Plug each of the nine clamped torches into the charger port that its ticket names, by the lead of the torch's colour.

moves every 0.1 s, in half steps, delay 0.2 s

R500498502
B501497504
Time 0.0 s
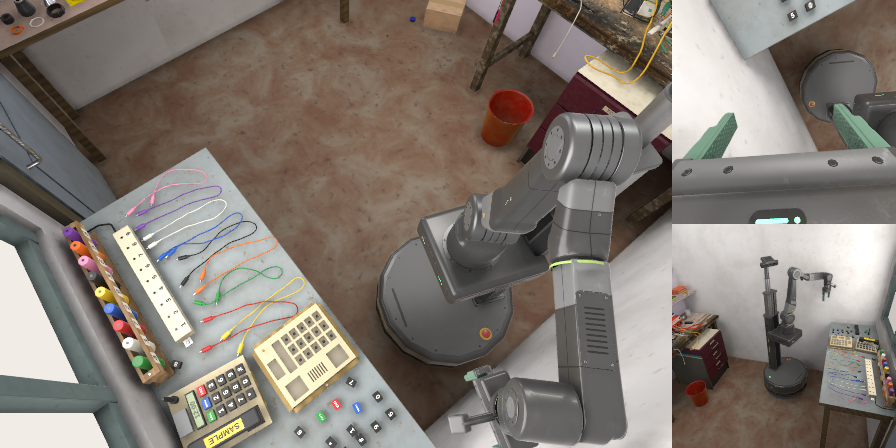C566 R565710251500600500470500595110e590629338

B504490515
B509480530
R496498506 B513470544
B516463555
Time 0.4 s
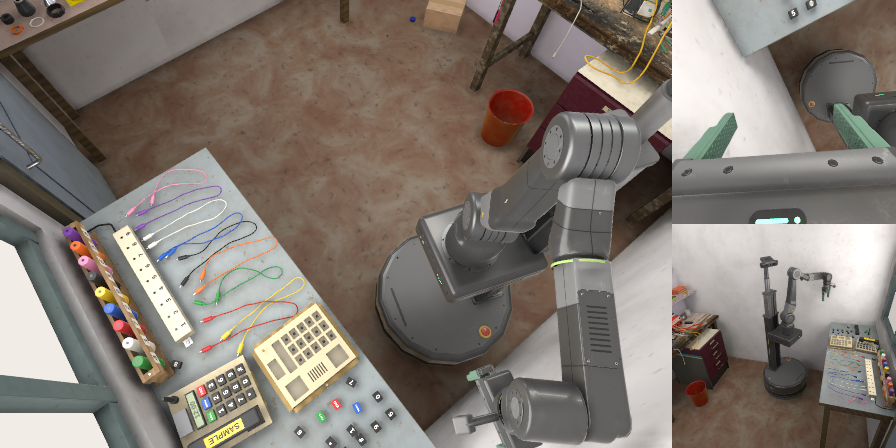C566 R567709253500600501466499594110e588629341

B519457564
B522454569
B523453571
B522454570
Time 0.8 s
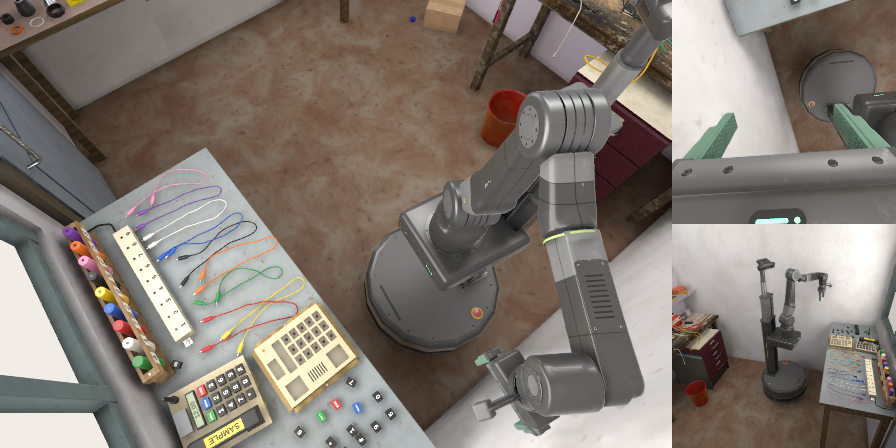C566 R575709262500600500449500586110e579629352

B520457566
B517462558
B514469547
B510477534
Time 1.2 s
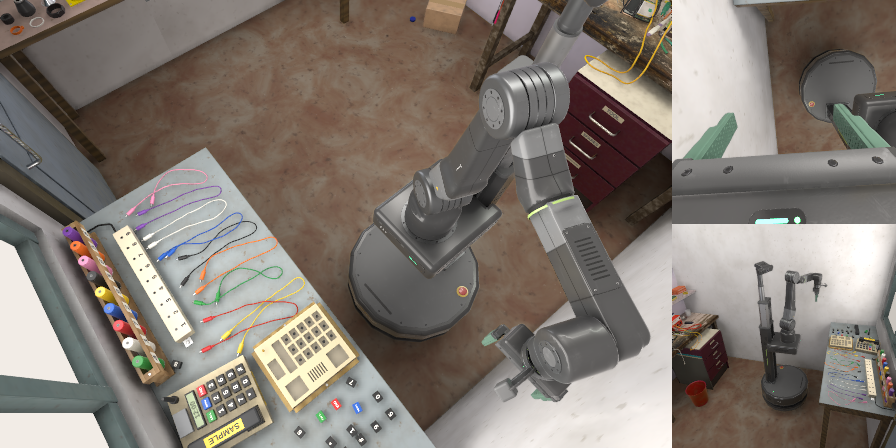C566 R581709273500600500433500574110e567629361

B505487520
B501496508
B499499505
B497496511
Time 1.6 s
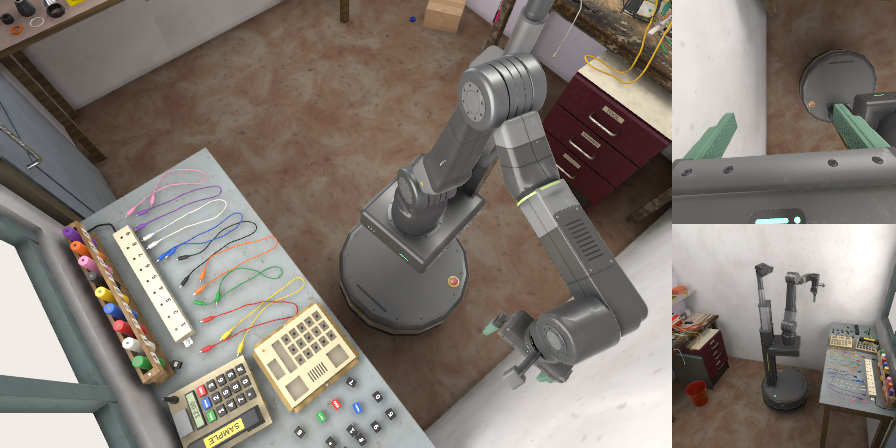C566 R583709277500600500428500569110e563629364

B495492520
B493490528
B492487535
B491485541
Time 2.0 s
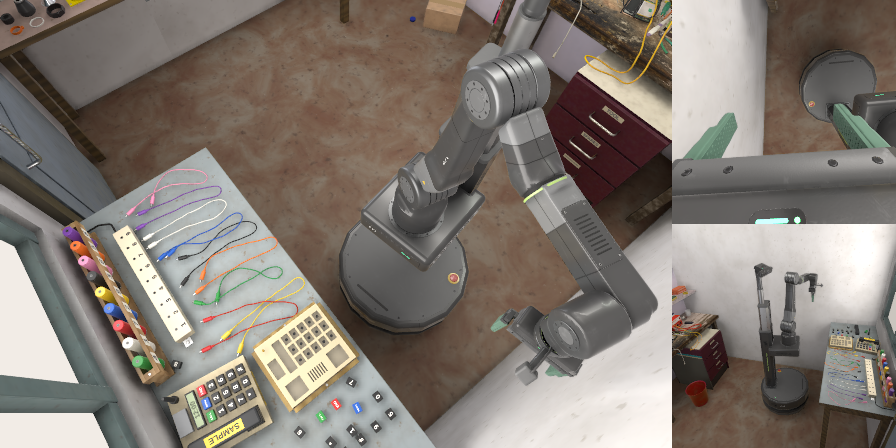C566 R589709281500600500424500565110e564629368

B490483547
B488481553
R499500502 B487479559
B486477564
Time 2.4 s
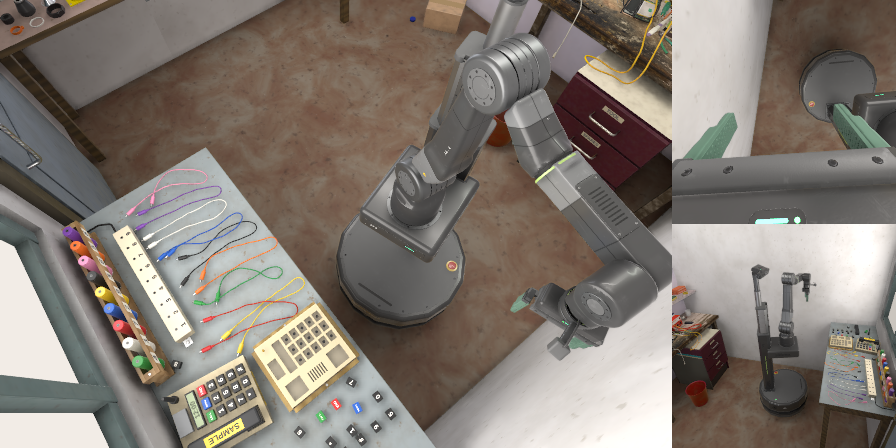C566 R602709294500600500415500553110e565629376

B486475568
B485473572
B484472576
B483471579
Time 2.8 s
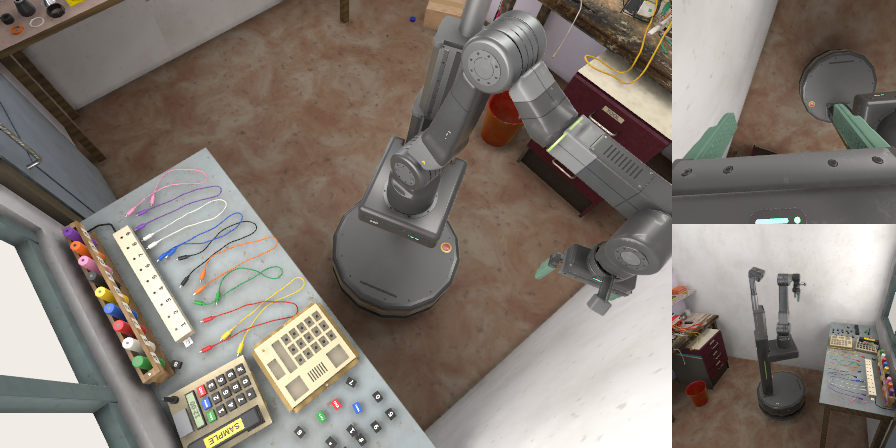C566 R619710316500600500406500535110e565629389

B483471581
B483470582
B483470582
B483469582
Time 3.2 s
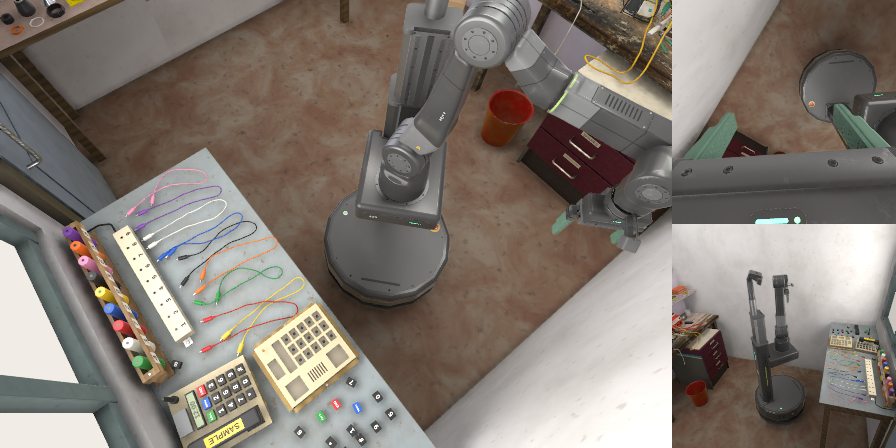C566 R630709342500600500401500514110e564629399

B483470582
B483470581
B483471579
B484472577
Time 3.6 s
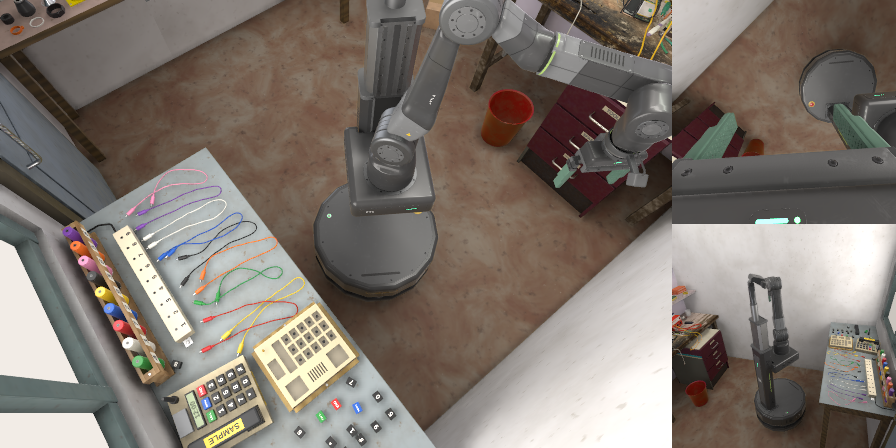C566 R637709378500600500401500486110e555629417

B485474574
B485475570
B486476565
B487478560
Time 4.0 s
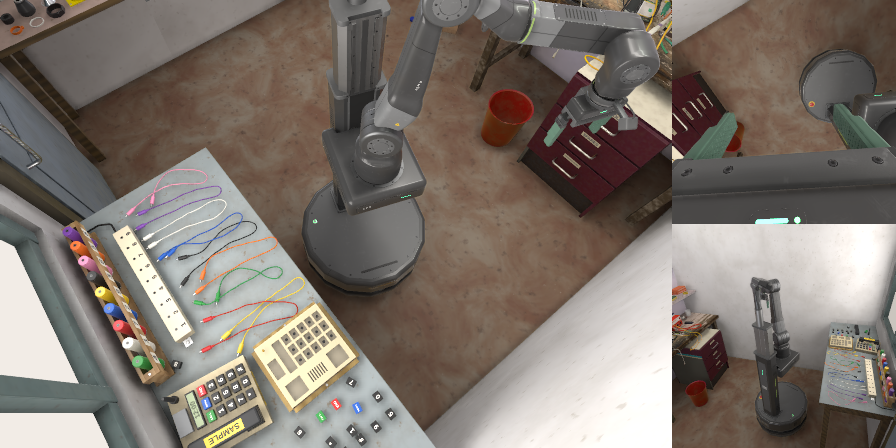C566 R635710408500600500407500464110e547629427

B488480554
B489482549
B490485543
B492488536
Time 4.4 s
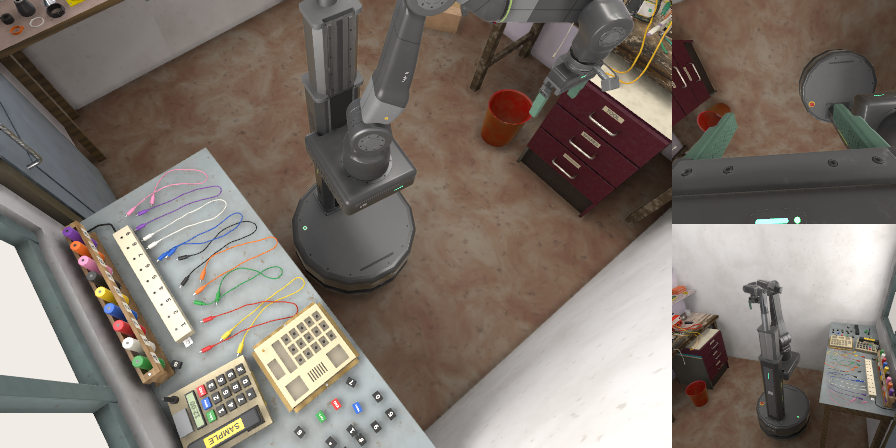C566 R629710427500600500413500450110e540629432

B494490529
B495492522
B496494515
B498497508
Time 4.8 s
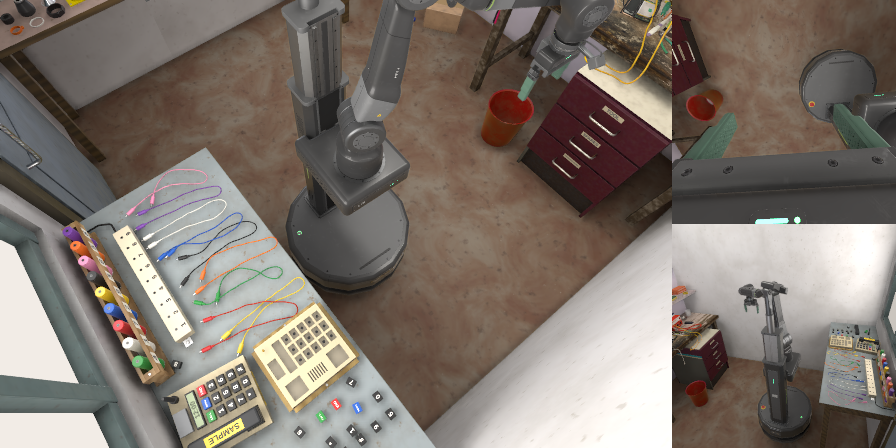C566 R623709441500600500420500441110e533629436

hold
hold
hold
hold
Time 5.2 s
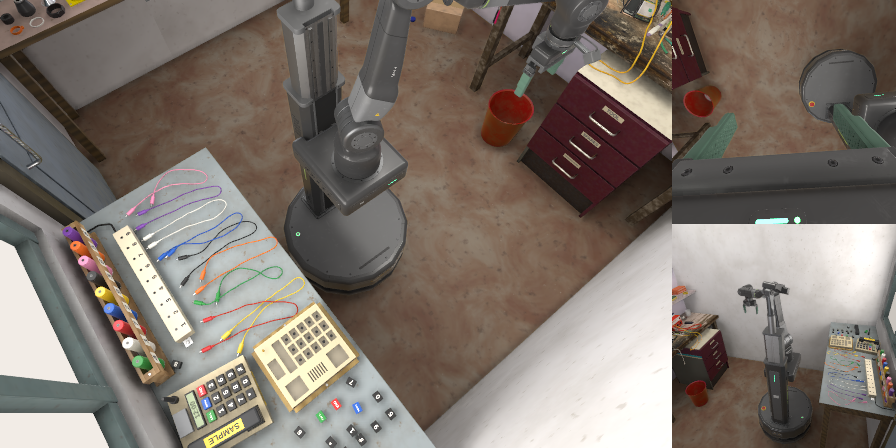C566 R622710443500600500420500439110e533629437

E497501
E481505
E453513
E419522
E389529
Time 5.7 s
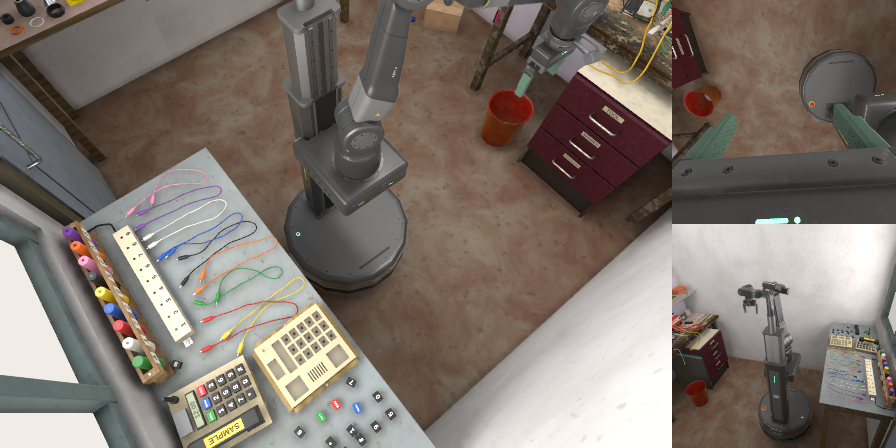C566 R623710443500600500420500439110e533629437

E370535
E363536
E371534
E392529
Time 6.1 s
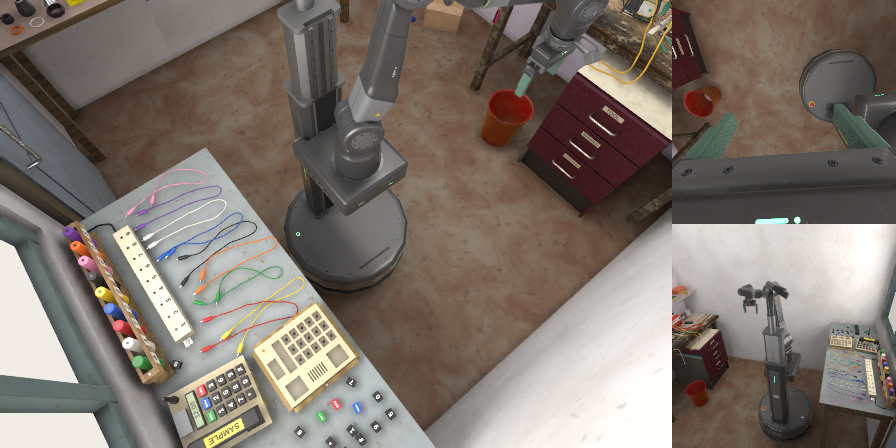C566 R622710443500600500420500439110e533629437

E425520
hold
hold
hold
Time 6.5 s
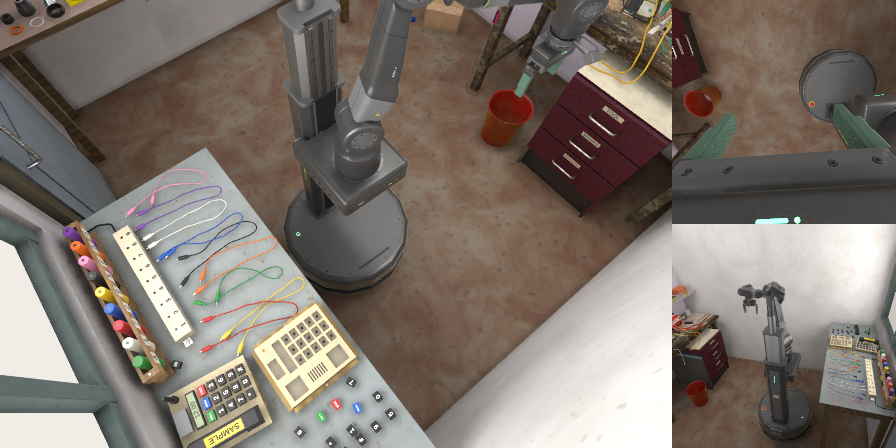C566 R622710443500600500420500439110e533629437

hold
hold
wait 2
R498500486500500500460
R498502467497500500460
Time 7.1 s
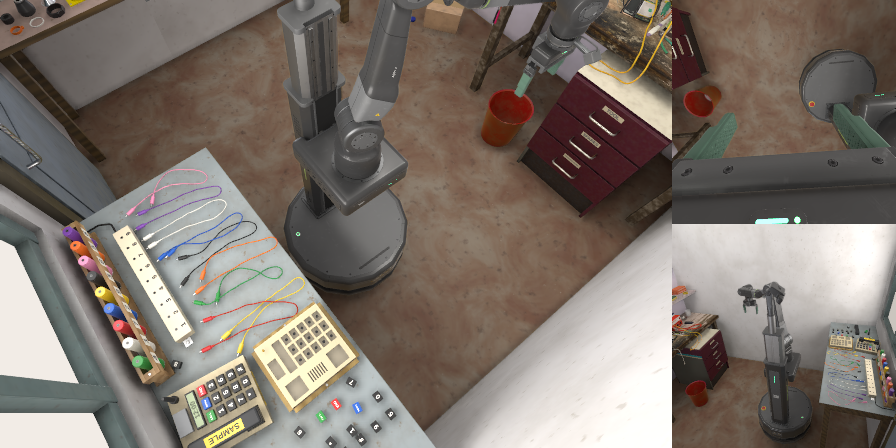C566 R622710443500600500420500439110e533629437

R499506440494498500460
R498510415493498501500
R496512385491496502460
R493514366488496502460
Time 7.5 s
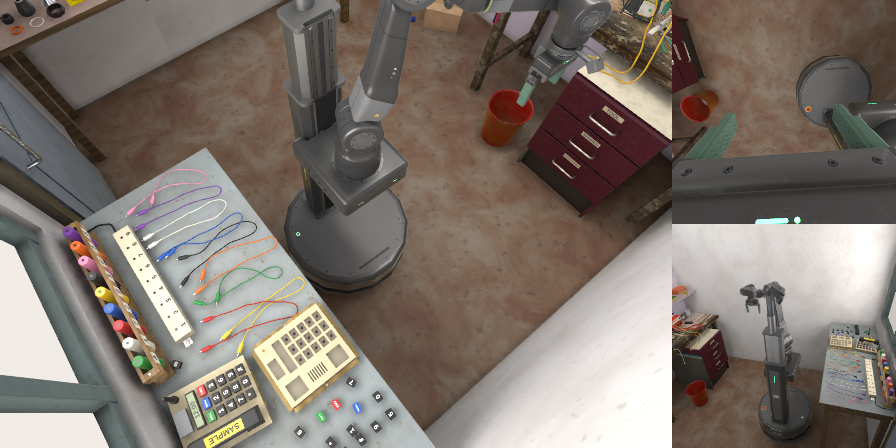C566 R623711433500600497421498439097e533629435

R490516356487496503460
R485516353488496505474
R479516352488496508500
R475516353488494508500
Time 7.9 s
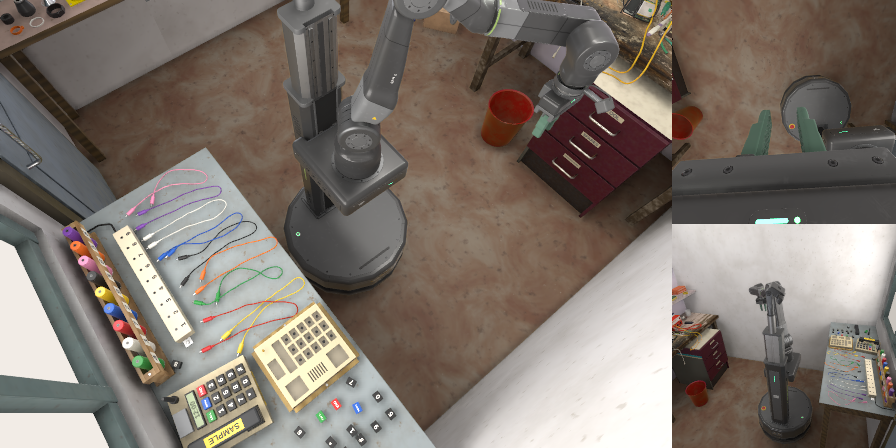C566 R621714404497599490423491437021e536630431

R464516357488494508500
R453514359489494509500
R441514363491494511500
R431514367492494512500
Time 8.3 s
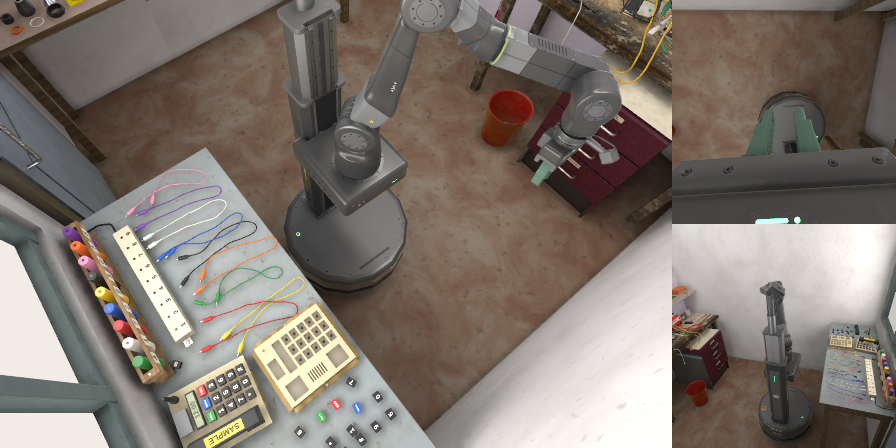C566 R615718373492598482426482435021e541632423

R421514373493494514500
R415512378495494515500
R405512386495494515500
R399512391496494517500
